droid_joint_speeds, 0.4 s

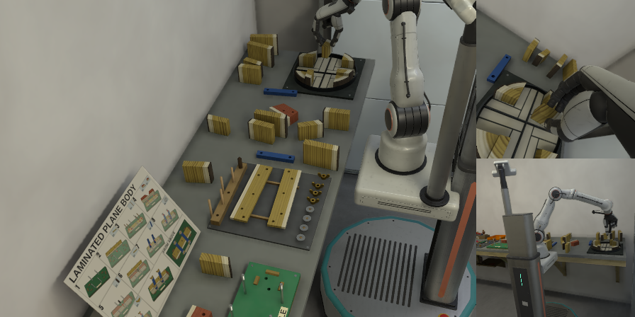R joints 66 23 89 23 63 -95, 425 -521 1018, 0 0 -100, 99 -14 0, 21, tips 22 44 176, 34 87 178, 9 87 178, -14 61 79, -31 60 72. Torso joints 497. Base. Camera 51 1382 2164, 30 -67 -68, -94 -32 -9

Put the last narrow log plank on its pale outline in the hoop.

[0.21, 0.46, -0.57, -0.14, 0.45, -0.49, 0.95, 0.000, 0.000, 0.000, 0.000, 0.000, 0.000, 0.000, 0.000, 0.000, 0.000, 0.000, 0.000, 0.000, 0.000, 0.000, 0.000, 0.000, 0.000, 0.000]
